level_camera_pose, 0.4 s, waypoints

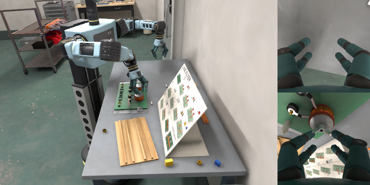R -23 632 1040, 27 90 -34, 78 1 63, 34, tips 18 -26 131, 19 24 131, -19 25 131, -19 -25 131. L 129 564 1440, 0 100 0, -95 0 -31, 56, tips 18 36 131, 19 -36 131, -19 -36 131, -19 35 131. Base. Camera 713, -3 53 85, 100 6 0
R494658510527590466578501563034t500500500i500500500m500500500r500500500 L532641610500600500405500469056t500500500i500500500m500500500r500500500 B500500500

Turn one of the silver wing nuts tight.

R499658518527590466578501563034t501501500i500502500r500501500 Li500499500
